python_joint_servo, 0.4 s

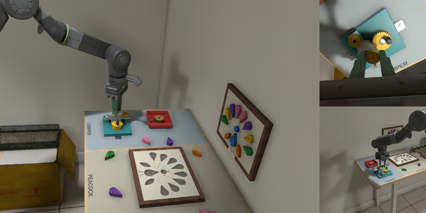R joints -38 55 60 -1 66 -129, 600 335 82, 0 -1 -100, -22 -98 1, 25. Torso joints 410. Camera 771 -696 680, 0 88 -48, 99 5 10
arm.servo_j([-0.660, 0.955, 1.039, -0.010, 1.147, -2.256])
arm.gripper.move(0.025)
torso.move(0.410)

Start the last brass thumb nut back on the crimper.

arm.servo_j([-0.707, 0.913, 1.158, -0.004, 1.076, -2.611])
arm.gripper.move(0.013)
